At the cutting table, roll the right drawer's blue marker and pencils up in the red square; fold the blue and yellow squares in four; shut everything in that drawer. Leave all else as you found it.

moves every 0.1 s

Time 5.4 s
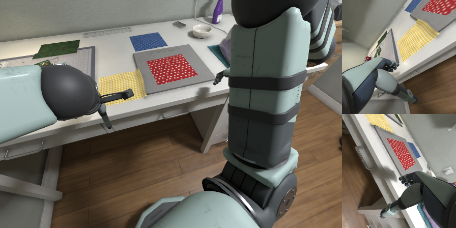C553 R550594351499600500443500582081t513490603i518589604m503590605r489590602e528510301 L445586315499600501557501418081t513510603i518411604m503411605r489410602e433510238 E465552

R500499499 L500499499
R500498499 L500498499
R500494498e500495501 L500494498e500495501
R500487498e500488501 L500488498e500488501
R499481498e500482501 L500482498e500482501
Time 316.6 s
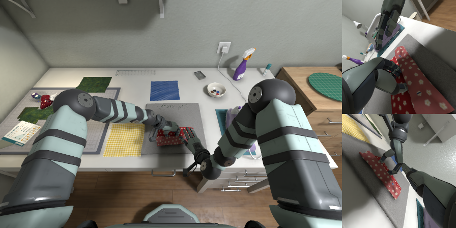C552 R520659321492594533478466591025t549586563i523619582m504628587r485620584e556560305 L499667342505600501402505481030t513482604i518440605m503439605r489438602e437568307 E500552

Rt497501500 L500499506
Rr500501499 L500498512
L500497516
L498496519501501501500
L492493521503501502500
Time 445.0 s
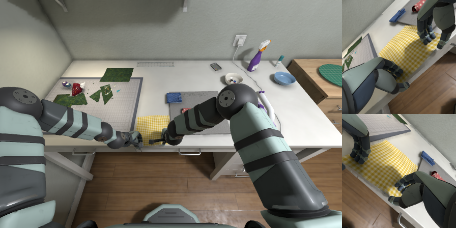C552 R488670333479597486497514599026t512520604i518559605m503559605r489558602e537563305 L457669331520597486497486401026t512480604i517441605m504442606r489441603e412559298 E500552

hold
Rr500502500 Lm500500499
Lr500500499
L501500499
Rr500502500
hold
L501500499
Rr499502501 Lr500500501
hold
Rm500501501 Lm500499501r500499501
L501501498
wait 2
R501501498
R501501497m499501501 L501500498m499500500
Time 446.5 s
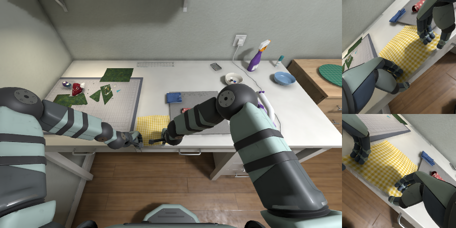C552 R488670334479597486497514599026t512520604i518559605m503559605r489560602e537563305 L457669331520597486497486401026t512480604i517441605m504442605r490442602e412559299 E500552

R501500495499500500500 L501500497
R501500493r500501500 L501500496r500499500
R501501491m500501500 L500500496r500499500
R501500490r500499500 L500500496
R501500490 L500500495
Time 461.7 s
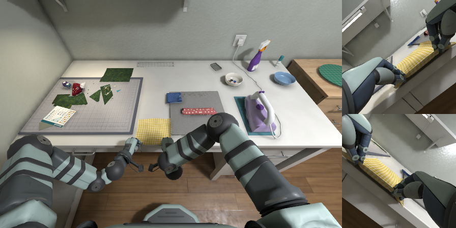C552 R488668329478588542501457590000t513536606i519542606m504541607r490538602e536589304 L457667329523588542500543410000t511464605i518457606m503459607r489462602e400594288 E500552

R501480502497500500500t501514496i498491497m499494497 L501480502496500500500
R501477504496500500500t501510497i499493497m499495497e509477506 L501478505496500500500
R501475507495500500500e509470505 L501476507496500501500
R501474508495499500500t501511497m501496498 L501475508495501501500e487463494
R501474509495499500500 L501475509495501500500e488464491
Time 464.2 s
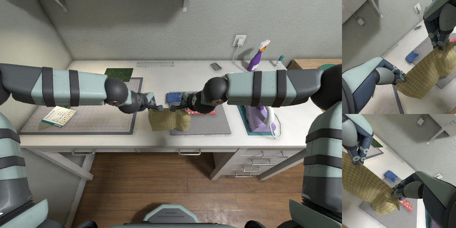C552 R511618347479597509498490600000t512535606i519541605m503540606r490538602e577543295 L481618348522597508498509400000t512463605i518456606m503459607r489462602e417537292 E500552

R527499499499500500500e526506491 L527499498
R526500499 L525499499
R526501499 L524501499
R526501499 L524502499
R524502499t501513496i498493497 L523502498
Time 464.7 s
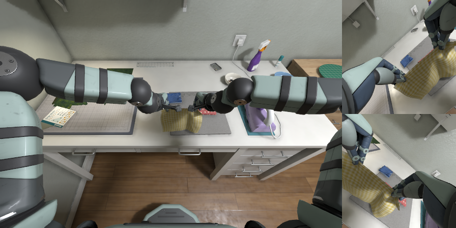C552 R524619347479597508498491600000t512535606i519541605m503540606r490538602e590546289 L493619348522597508498508400000t512463605i518456606m503459607r489462602e430536296 E500552

R521502499 L520502498
R516502499t501514496i498492497m501495498 L515502499
R512502499t501513496i499493497 L511502499
R506501499t502514496i499492497 L505501499500500500500
Rt502516495m501495497
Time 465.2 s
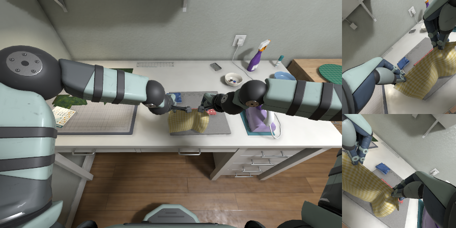C552 R532620347479597508498491600000t512535606i518541605m503540607r490538602e596548285 L501620348521597508498508400000t512463605i518456606m503459607r489462602e438537298 E500552

Rt502517494i499491496
Rt502518494i499490496m501494497
Rt502519493i498489495
Rt501517494i497489496m501494497
Rt501513496i497492497m501495498
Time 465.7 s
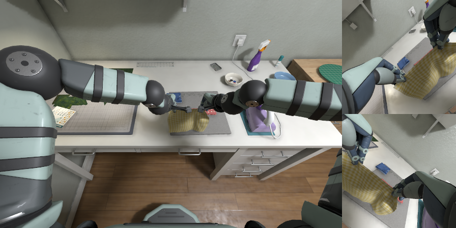C552 R532620347479597508498491600000t512536605i518543606m503540607r490538602e596548285 L501620348522597508498508400000t512463605i518456606m503459607r489462602e438537298 E500552

Rt501514495i499491496m501495497
Rt501515495i499490496
hold
Rt501517494i498488495m501494496
Rt501513496i498491496m500495497
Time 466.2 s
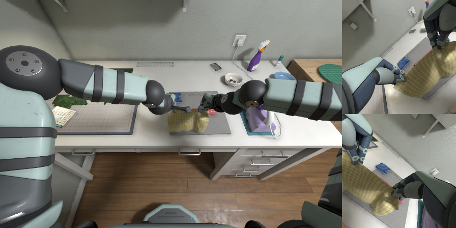C552 R532620347479597508498491600000t513536606i521542606m504541607r490538602e596548285 L501620348521597508498508400000t512463605i518456606m503459607r489462602e438537298 E500552

Rt500511497i497492497m500495498
hold
hold
hold
Rt501513496i498491497
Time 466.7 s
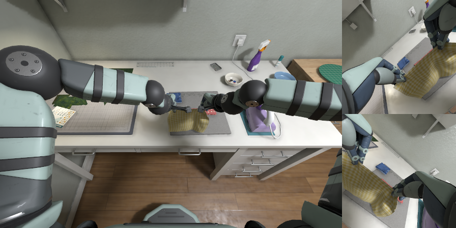C552 R532620347479597508498491600000t513536606i519543606m503540607r490538602e596548285 L501620348522597508498508400000t512463605i518456606m503459607r489462602e438537298 E500552

Rt501515495i498490496m501495497
Rt501516495
Rt502517494i499489496
Rt502519493i499488495
hold
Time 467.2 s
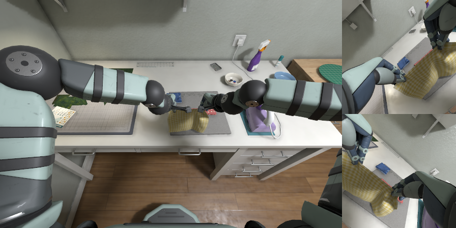C552 R532620347479597508498491600000t514536606i521542606m503540606r490538602e596548285 L501620348521597508498508400000t512463605i518456606m503459607r489462602e438537298 E500552

Rt500515495i496491496
Rt499510497i494494498m500497498
hold
Ri497492497
Rt500510497
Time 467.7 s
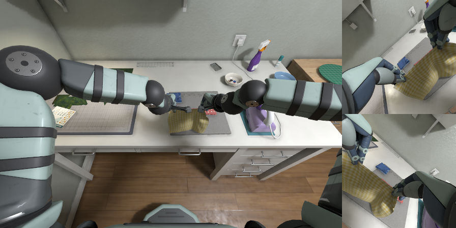C552 R532620347479597508498491600000t513537605i518543606m502539606r490538602e596548285 L501620348522597508498508400000t512463605i518456606m503459607r489462602e438537298 E500552

hold
hold
Rt501511496m501496498
Rt501510497
hold
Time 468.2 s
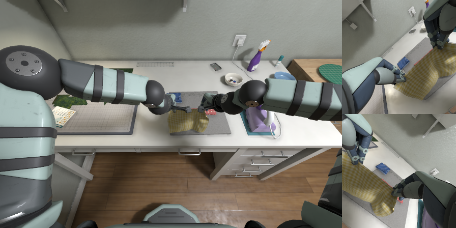C552 R532620347479597508498491600000t513536605i518543606m503539606r490538602e596548285 L501620348522597508498508400000t512463605i518456606m503459607r489462602e438537298 E500552

hold
hold
hold
hold
hold
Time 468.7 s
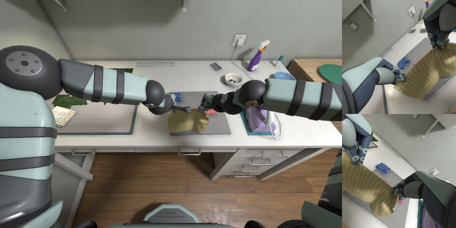C552 R532620347479597508498491600000t513537605i518544606m503539606r490538602e596548285 L501620348522597508498508400000t512463605i518456606m503459607r489462602e438537298 E500552

hold
hold
hold
R497501500499500500500 L497501500499500500500
R494503501 L495503502498501500500
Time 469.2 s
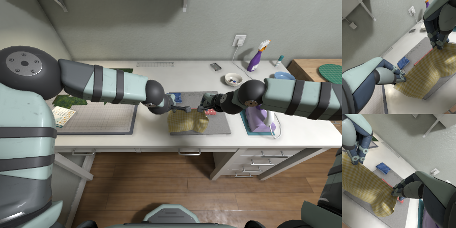C552 R531621348479597507498492600000t513537605i518544606m503539606r490538602e596548286 L501620349521597507498507400000t512463605i518456606m503459607r489462602e438537298 E500552

R494505504498499500500 L495506505497501500500
R496506507497499499500 L496507507497501500500
R498508509495499499500 L499509509496501500500
R500510510495499500500 L499510511495501500500
R500511510496499500500 L500511511496501500500
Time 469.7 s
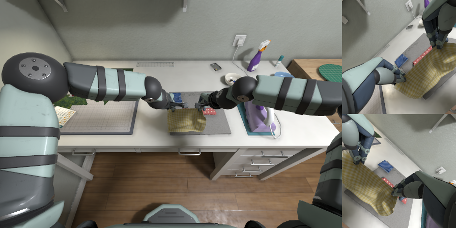C552 R530625352479598501497499600000t513537605i518544606m503539606r490538602e592549289 L500625353521598500496501400000t512463605i518456606m503459607r489462602e437541300 E500552

R500511510497499500500 L500511510497501500500e502514506
R499510510 L499510510e503514506
R499510511499500500500 L499510510499500500500e504514506
R499510510498500500500 L499510510499500500500
R500510510 L500510510498500500500
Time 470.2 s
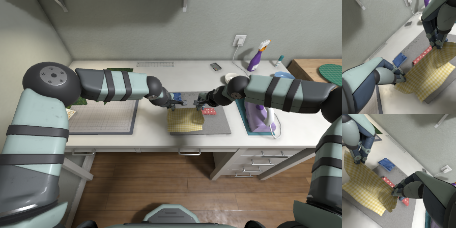C552 R530631358479598496496504600000t513537605i518544606m503539606r490538602e589553293 L500631359521598495496496400000t512463605i518456606m503459607r489462602e439547302 E500552

R500510510499500500500 L500510510
R500510510499500500500 L499510510
R499511511 L499511510
R499511511502500500500 L499511511501500500500
R499511511e495515506 L499511511502500499500
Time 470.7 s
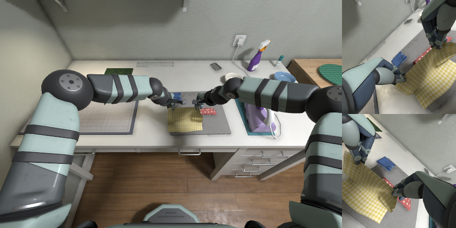C552 R530637365479598496496503600000t513537605i518544606m503539606r490538602e585557296 L500637366521598495496496400000t512463605i518456606m503459607r489462602e442553304 E500552

R500510511502500500500e494513506 L499510511503500499500
R500510510502501500500e493512506 L499510510
R499510509503501500500e493509505 L499510508502499500500
R500511505503501500500e495509504 L500511504503499500500
R500510503504501500500e497509503 L500510502505499500500
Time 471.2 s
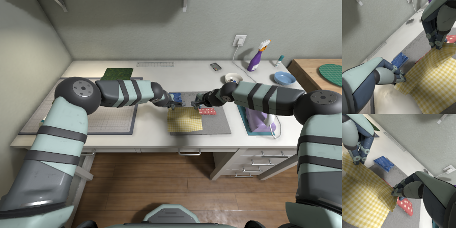C552 R530644370479598500497499600000t513537605i518544606m503539606r490538602e583562298 L500643370521598500497501400000t512463605i518456606m503459607r489462602e444558306 E500552

R500510501505501500500e499510502 L499510501505499500500
R499509501506501500500e500510501 L499509500506499500500
R499509499506501500500e502511500 L499508499506499500500
R499507497506501500500 L499507497506499499500
R500505495506500500500 L499505495506499499500
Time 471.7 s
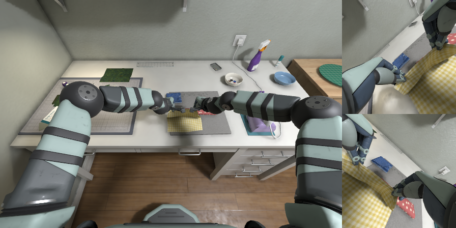C552 R530648370479597511499489599000t513537605i518544606m503539606r490538602e584567298 L500648371521597511498511401000t512463605i518456606m503459607r489462602e444562306 E500552

R500505492506500500500 L499505492506499500500
R500504491506501500500 L499504491506499500500
R499503490506501500500 L499504489506500500500
R499504489506500500500 L499504489506500499500
R499505489506500500500 L499505490506500499500
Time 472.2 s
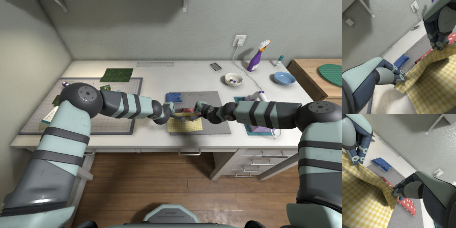C552 R530651367479596520499479598000t513536605i518543606m503539606r490538602e588569296 L500650367522595520499521402000t512463605i518456606m503459607r489462602e443563307 E500552

R499506489506500501500 L499506489505500500500
R500506489506500501500 L499506488505500500500
R500507488506500500500 L500507488506500499500
R499507487506500500500 L500507488506500499500
R499508488506500500500 L499508488506500500500
